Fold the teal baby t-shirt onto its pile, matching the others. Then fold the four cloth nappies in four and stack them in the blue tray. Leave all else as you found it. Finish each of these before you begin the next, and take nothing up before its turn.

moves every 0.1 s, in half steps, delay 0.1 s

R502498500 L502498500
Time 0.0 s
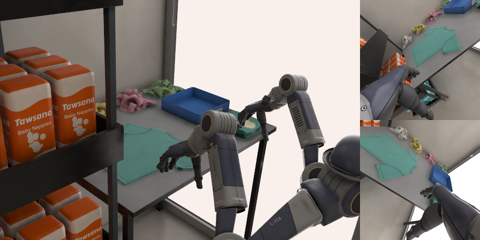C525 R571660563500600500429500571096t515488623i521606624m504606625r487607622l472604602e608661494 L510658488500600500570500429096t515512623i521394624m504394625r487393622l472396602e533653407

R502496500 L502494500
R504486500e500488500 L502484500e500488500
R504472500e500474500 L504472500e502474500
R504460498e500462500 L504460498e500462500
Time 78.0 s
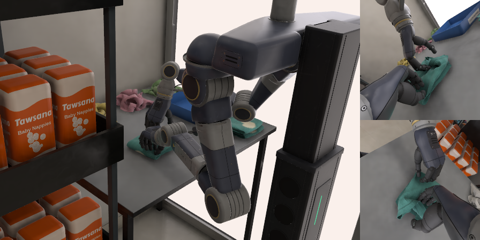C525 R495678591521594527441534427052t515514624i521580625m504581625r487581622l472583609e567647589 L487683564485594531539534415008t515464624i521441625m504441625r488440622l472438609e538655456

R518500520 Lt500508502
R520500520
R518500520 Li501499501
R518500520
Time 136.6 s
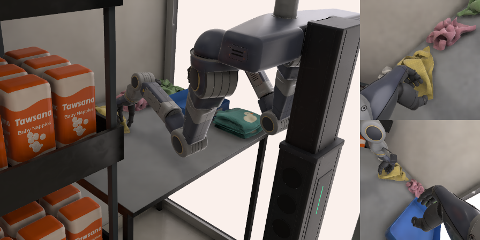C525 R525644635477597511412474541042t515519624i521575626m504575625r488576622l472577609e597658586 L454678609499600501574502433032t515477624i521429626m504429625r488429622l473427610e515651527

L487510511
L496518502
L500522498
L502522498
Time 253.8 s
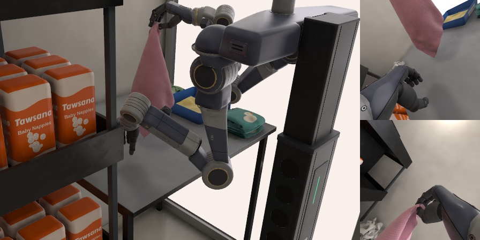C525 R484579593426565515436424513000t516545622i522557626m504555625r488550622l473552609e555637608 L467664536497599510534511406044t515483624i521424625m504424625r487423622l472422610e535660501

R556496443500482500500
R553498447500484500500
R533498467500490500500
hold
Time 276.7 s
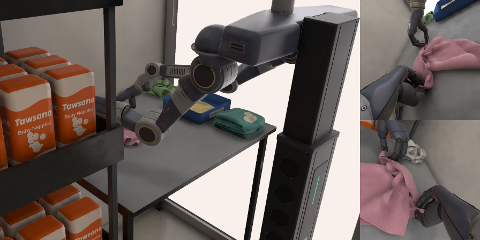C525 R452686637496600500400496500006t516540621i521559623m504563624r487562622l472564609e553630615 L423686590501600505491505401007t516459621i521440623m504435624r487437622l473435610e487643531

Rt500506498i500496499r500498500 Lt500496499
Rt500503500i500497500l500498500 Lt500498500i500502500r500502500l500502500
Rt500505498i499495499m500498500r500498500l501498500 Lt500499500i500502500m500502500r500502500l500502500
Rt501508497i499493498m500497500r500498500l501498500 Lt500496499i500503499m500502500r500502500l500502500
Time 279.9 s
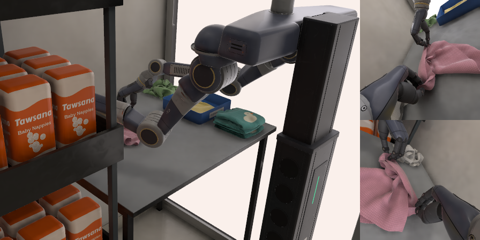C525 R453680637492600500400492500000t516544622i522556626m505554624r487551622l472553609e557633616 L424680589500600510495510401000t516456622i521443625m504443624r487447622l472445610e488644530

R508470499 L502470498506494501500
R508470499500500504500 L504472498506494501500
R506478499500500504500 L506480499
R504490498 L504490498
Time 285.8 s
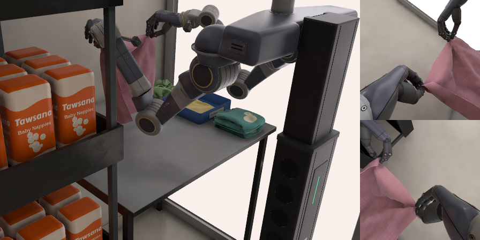C525 R477596631445578530423438517000t516544622i522556626m504554624r487551622l472553609e567638621 L435596588464576554500558418000t516456622i521443625m504442625r487447622l472445610e486638538

R506500501511496493500 L508500503488520523500
R506500501511496493500 L506500503488520523500
R504500500511496493500 L506500503487520525500
R504500500513498493500 L506500501487520525500
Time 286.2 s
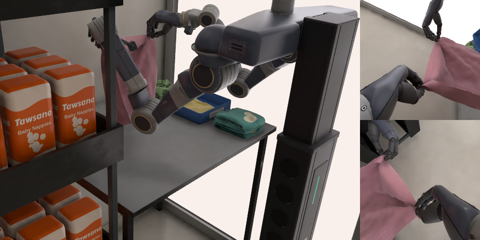C525 R478597632448577536420441509000t516544622i522556626m504554624r487551622l472553609e568637622 L436597589459575553477547415000t516456622i521443625m504442625r487447622l472445610e483636537

R506500501513498495500 L508500501487520525500
R506500501511496495500e507492513 L506500503487520525500
R506500503511496493500 L506500503487520525500
R506500503511496493500 L508500503487520525500
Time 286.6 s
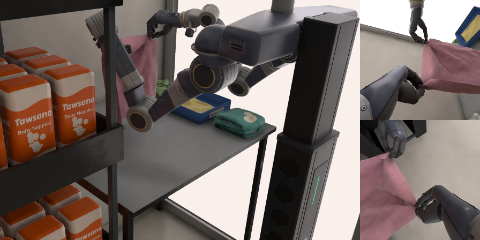C525 R479597632450576541417444502000t516544622i522556626m504554624r487551622l472553609e569635624 L437597590453571552456532416000t516456622i521443625m504442625r487447622l472445610e479634536

R504500500511496493500 L506502501488518523500
R504500500511498495500 L506500501488518521500
R504500500506498497500 L504498500493512513500
L502498498497504506500
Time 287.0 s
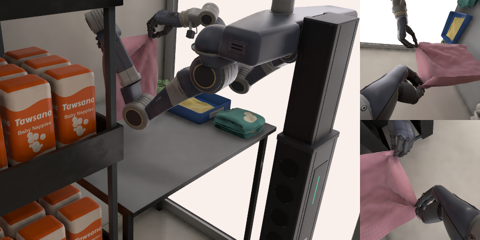C525 R479597633453575547414449496000t516544622i522556626m504554624r487551622l472553609e569634626 L437597590448568552440515421000t516456622i521443625m504442625r487447622l472445610e477632535

hold
R502498498
hold
hold
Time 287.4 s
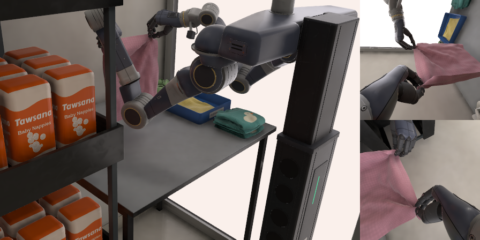C525 R479597633453575547414449495000t516544622i522556626m504554624r487551622l472553609e569634626 L437597590447567553438513422000t516456622i521443625m504442625r487447622l472445610e476631535

hold
hold
hold
R481514504 L481514504498502502500
R461530508 L463530510
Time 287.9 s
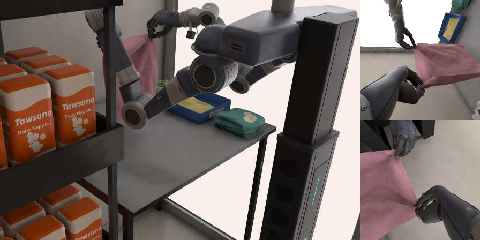C525 R479597633453575547414449495000t516544622i522556626m504554624r487551622l472553609e569634626 L437597590447567553439513422000t516456622i521443625m504442625r487447622l472445610e476632535

R461536508498500498500 L461538508498502502500
R471536505496500498500 L472538503
R488536501496500498500 L488536501500502502500
R502536496498500498500 L502534496
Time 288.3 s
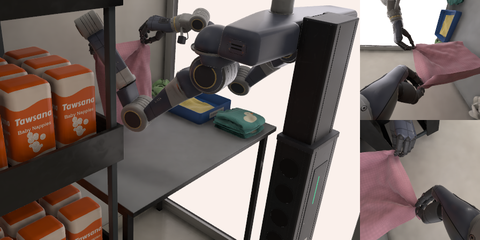C525 R471605635454576546413451496000t516544622i522556626m504554624r487551622l472553609e568635624 L429605592448567552437511423000t516456622i521443625m504442625r487447622l472445610e476633533

R515536491496500496500 L513536491500498500500e525526494
R521538486494500495500 L521538488498498496500
R526538484494500495500 L528538485498498496500
R530538483494500495500 L530536481499496494500
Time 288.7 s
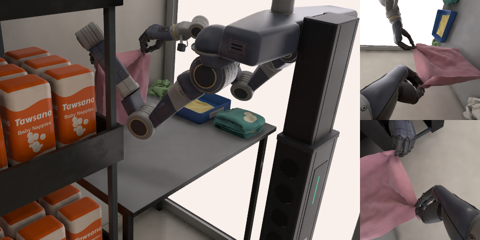C525 R473613633457579543412453497000t516544622i522556626m504554624r487551622l472553609e572640621 L431613591448568552437511423000t516456622i521443625m504442625r487447622l472445610e481639531

R530534481496500496500 L530536479499496494500
R530534481497500494500 L530534479499496494500
R530532479495500493500 L530532479499496492500
R532530477495500493500 L532530477497496492500
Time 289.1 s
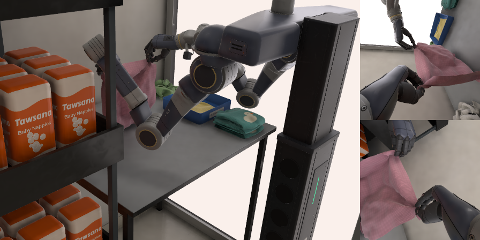C525 R479622629460582541410456498000t516544622i522556626m504554624r487551622l472553609e577646616 L437622587449570550440513421000t516456622i521443625m504442625r487447622l472445610e489646527

R535530475495498493500 L533530475497496492500
R535530473497498494500 L535530473497494490500
R535530473497498494500 L535530473495494489500
R535530473497498494500 L535530473495494489500
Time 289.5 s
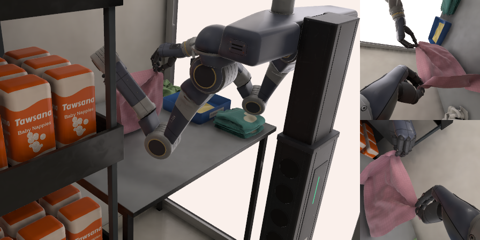C525 R487629624463585537408460499000t516544622i522556626m504554624r487551622l472553609e583651611 L444629581453575547444516419000t516456622i521443625m504442625r487447622l472445610e496651523

R535530471495498493500 L533530473497494488500
R533530471495498493500 L533530473497494488500
R531532473495498493500 L531530471495494489500
R531532473495498493500 L529530471495492489500
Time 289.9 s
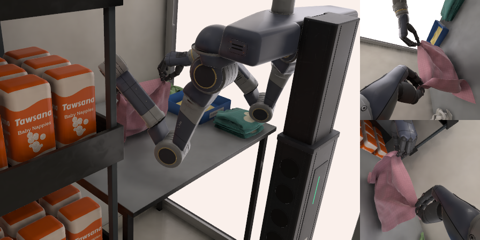C525 R494636618466588534406465499000t516544622i522556626m504554624r487551622l472553609e589655604 L452636576457580543450518416000t516456622i521443625m504442625r487447622l472445610e503655518

R531532473495500493500 L529532473495492487500
R529534473495500493500 L529532473495492487500
R529534473495498493500 L529532473495492487500
R529534473493498493500 L529532473495492487500
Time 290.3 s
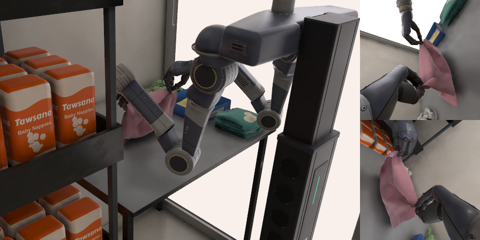C525 R500643612470591530405469499000t516544622i522556626m504554624r487551622l472553609e595659595 L458643569462585537456519412000t516456622i521443625m504442625r487447622l472445610e512659513

R529532473493498491500 L529534475495490487500
R529532473493498491500 L527534474493490487500
R529534473493500493500 L527534472493490487500
R529536473495500493500 L527534472493488487500
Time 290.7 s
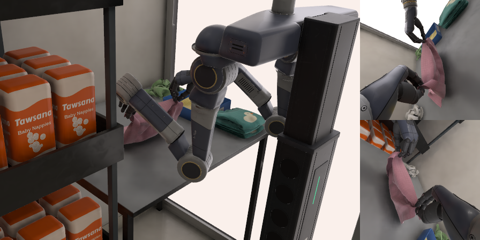C525 R507651606475594525403475499000t516544622i522556626m504554624r487551622l472553609e600660586 L464651564468589532465520409000t516456622i521443625m504442625r487447622l472445610e521660508

R529534473495498491500 L529534473493488487500
R526532476493498491500 L527530474493490487500
R517520486 L516518485
L505506494498498498500
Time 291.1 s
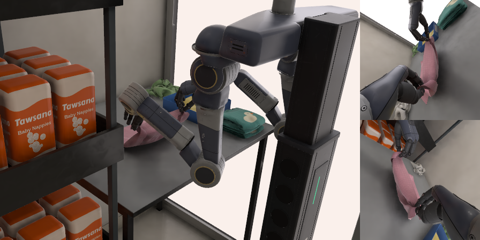C525 R513658600481596520402480500000t516544622i522556626m504554624r487551622l472553609e606661574 L470659558475594525474518405000t516456622i521443625m504442625r487447622l472445610e530661503

hold
hold
L502498500
R500494500 L502494500502502502500
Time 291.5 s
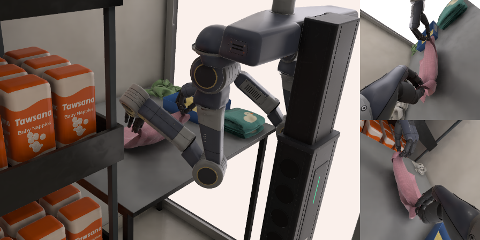C525 R513659600481596519402481500000t516544622i522556626m504554624r487551622l472553609e607660573 L471660557476594524475518405000t516456622i521443625m504442625r487447622l472445610e530661503

R495478506504500504500 L495478506505504507500
R489462511505502507500 L489462511509508511500
R486454515505502507500 L487456513509510515500
R486454517507502507500 L486454515509512515500
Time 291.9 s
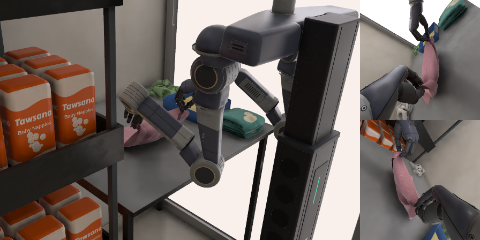C525 R512655601479595521402478500000t516544622i522556626m504554624r487551622l472553609e605661577 L469655559473592528471520406000t516456622i521443625m504442625r487447622l472445610e528661504

R486456515507502509500 L486454515509512515500
R486456515507502509500 L486456515509510515500
R484456517507502509500e474490556 L484458515510510517500
R484456517505502507500e472488558 L484458515508510517500
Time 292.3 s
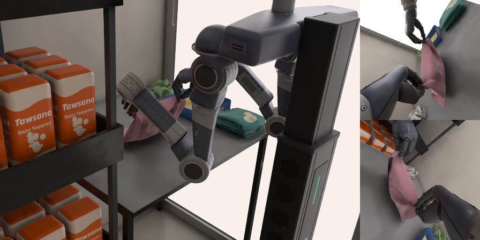C525 R508645605474593527404473500000t516544622i522556626m504554624r487551622l472553609e599660588 L466645562465586536461522411000t516456622i521443625m504442625r487447622l472445610e520660509

R484458519505502507500e471486549 L484458517508510517500
R482458518507500509500e472486543 L484458519508508517500
R484458519507500507500e474484542 L484460517508508519500
R484458519507500507500e474482540 L486460517506508521500
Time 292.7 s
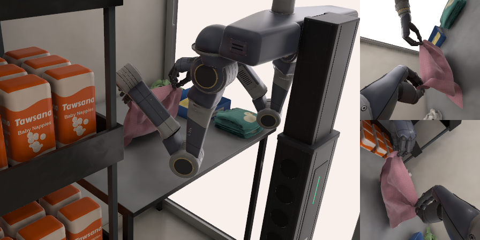C525 R504636609469590531405467499000t516544622i522556626m504554624r487551622l472553609e593657599 L461636567457579544452522415000t516456622i521443625m504442625r487447622l472445610e512659513

R482460518507500509500 L484460519506508521500
R482460518507500509500 L482460520506508521500
R482460518507500507500 L482462520506508521500
R482460520507500507500 L482462518506508523500
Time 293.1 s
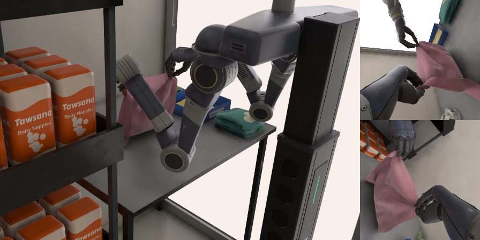C525 R499627614464586536407462498000t516544622i522556626m504554624r487551622l472553609e587653607 L457627571449569551444517419000t516456622i521443625m504442625r487447622l472445610e506657516

R482460522507500507500 L482462518506506523500
R480462522507500507500 L480464520506506523500
R480462520507500509500 L480464522506508525500
R480462522507500509500 L478464520506508525500
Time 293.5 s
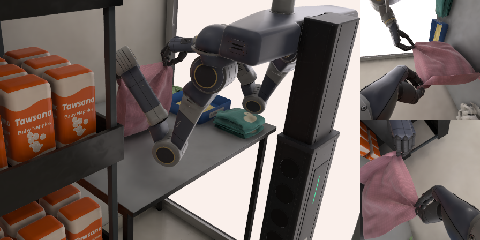C525 R494619618460582540409458496000t516544622i522556626m504554624r487551622l472553609e582649614 L452619576441558556437510423000t516456622i521443625m504442625r487447622l472445610e500654519

R480462524507500507500 L478464520506506525500
R480464524507500507500 L478464522508506525500
R478464524507500509500 L478466522508508525500
R478464524507500509500 L476466522505508527500
